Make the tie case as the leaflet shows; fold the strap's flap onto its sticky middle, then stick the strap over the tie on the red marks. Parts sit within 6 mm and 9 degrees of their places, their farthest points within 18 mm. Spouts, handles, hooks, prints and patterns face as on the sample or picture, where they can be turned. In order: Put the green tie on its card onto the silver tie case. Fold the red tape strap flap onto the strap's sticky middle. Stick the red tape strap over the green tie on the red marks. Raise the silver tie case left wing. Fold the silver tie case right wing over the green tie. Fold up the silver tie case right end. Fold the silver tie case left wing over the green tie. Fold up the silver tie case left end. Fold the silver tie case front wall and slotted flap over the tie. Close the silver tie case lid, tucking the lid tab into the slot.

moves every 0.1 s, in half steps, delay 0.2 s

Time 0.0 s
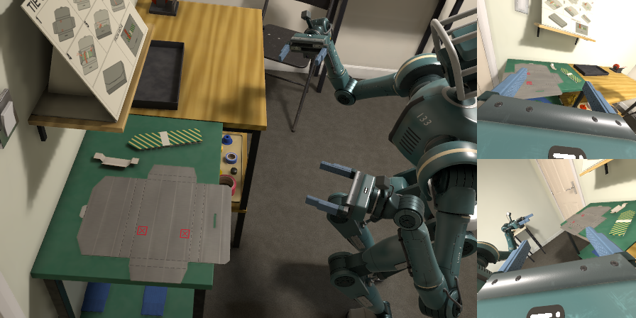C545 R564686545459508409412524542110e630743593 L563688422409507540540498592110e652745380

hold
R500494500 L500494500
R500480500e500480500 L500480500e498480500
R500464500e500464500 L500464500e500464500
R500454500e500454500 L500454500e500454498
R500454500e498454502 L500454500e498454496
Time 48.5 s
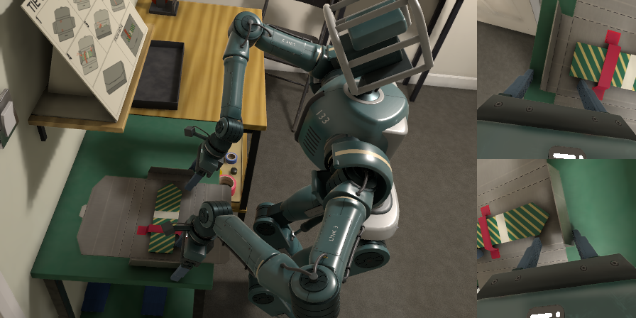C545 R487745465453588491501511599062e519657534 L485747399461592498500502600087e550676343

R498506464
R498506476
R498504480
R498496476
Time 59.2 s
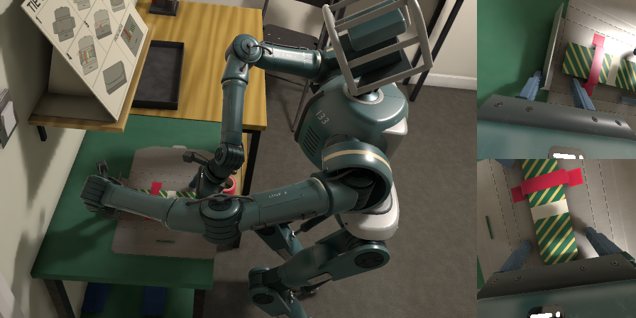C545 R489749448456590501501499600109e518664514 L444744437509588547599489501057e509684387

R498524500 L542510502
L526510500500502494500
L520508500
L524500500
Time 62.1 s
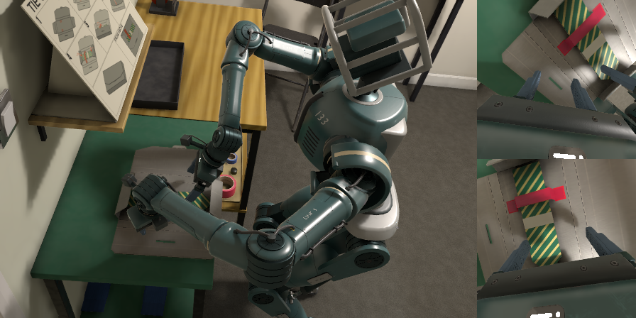C545 R487742461457590501501499600109e518658529 L471735416497596528579485559060e532669355

R488516556 L516508460486464494500e518488488
R492528534 L516508462486466494500e516490490
R496536516 L518510460486466494500
R498532506 L518508460486464496500
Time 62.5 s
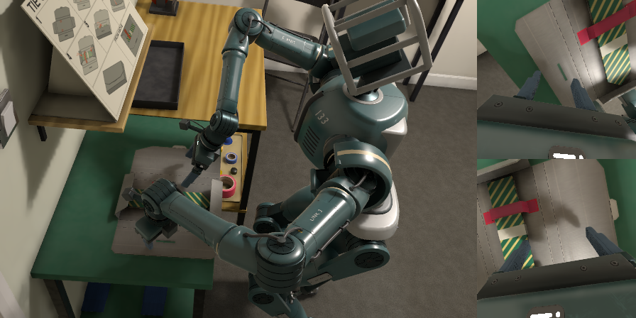C545 R484744475456590501500499600109e519657539 L474737408495598517560489579060e535667353

R498524502 L518510462486464496500
R500518500 L518508462486464494500
R498520500 L518510462488464494500
L518512462488466494500
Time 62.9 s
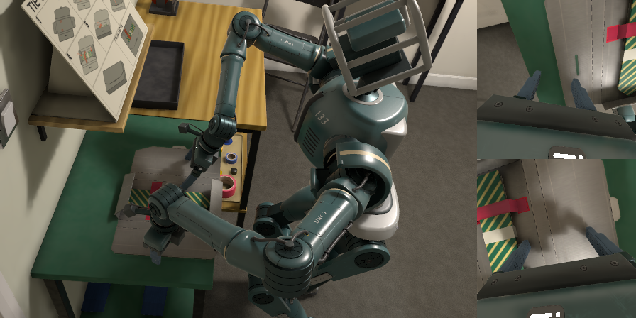C545 R484749476455590501500499600109e518660539 L478738399495600506536496593060e538667351

L514518468488472494500e508514492
L510526476490478496500
L506538486494486498500
L500544494
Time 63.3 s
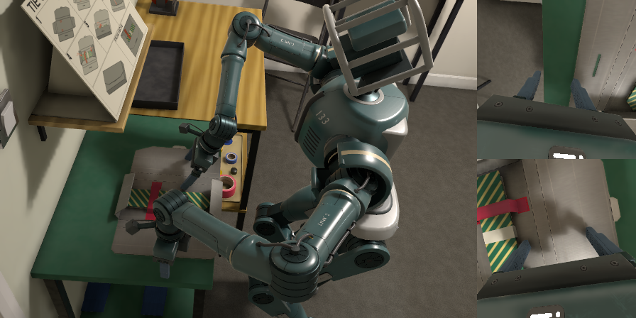C545 R484749476455589501500499600109e518660539 L482740393498600497516503599060e540668349

L498536500
L498524500
L498512500
L498514500500500498500
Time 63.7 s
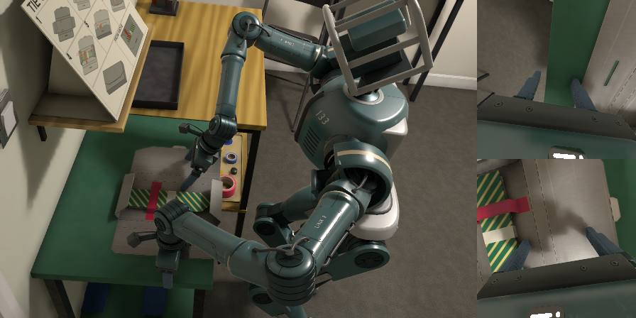C545 R484749476455589501500499600109e518660539 L482748391499600495510505599060e539671349

hold
hold
hold
R498522500 L496510506
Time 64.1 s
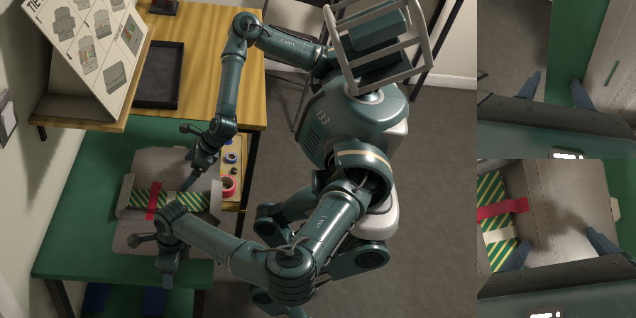C545 R484749476455589501500499600109e518660538 L482748391500600496510504599060e539671349

R498526500 L492506512
L492506518
L494506518500500502500
L496504512500502516500
L496502508502502530500
